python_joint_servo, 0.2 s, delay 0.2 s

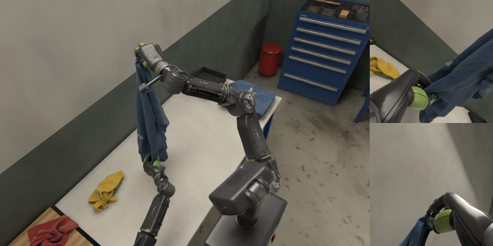R joints 140 24 -94 68 42 -70 60, 614 -204 770, 82 -28 -50, 47 -16 87, 1, tips 16 43 122, 22 59 125, 4 59 125, -13 54 122, -28 55 109. L joints 55 12 -71 97 -12 -54 150, 576 -134 247, 44 -87 -21, -89 -45 0, 1, tips 16 -44 122, 21 -59 125, 4 -59 124, -13 -56 122, -28 -58 109. Torso joints 437. Base. Camera -52 360 1294, 44 -53 -73, -80 -59 -6
right.servo_j([2.436, 0.426, -1.648, 1.183, 0.738, -1.225, 1.048])
right.gripper.move(0.001)
right.move_thumb(0.016, 0.043, 0.122)
right.move_index(0.022, 0.059, 0.125)
right.move_middle(0.004, 0.059, 0.125)
right.move_ring(-0.013, 0.054, 0.122)
right.move_little(-0.028, 0.055, 0.109)
left.servo_j([0.969, 0.210, -1.245, 1.686, -0.205, -0.941, 2.616])
left.gripper.move(0.001)
left.move_thumb(0.016, -0.044, 0.122)
left.move_index(0.021, -0.059, 0.125)
left.move_middle(0.004, -0.059, 0.124)
left.move_ring(-0.013, -0.056, 0.122)
left.move_little(-0.028, -0.058, 0.109)
torso.move(0.437)
base.move(0.000, 0.000, 0.000)

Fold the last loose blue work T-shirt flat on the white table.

right.servo_j([2.438, 0.488, -1.631, 1.242, 0.761, -1.217, 1.024])
right.gripper.move(0.000)
right.move_thumb(0.016, 0.051, 0.119)
right.move_index(0.021, 0.052, 0.123)
right.move_middle(0.004, 0.055, 0.124)
right.move_little(-0.027, 0.056, 0.109)
left.servo_j([1.026, 0.322, -1.241, 1.806, -0.099, -0.996, 2.493])
left.gripper.move(0.000)
left.move_thumb(0.016, -0.050, 0.119)
left.move_index(0.020, -0.052, 0.123)
left.move_middle(0.004, -0.058, 0.124)
left.move_ring(-0.013, -0.055, 0.122)
left.move_little(-0.028, -0.057, 0.109)
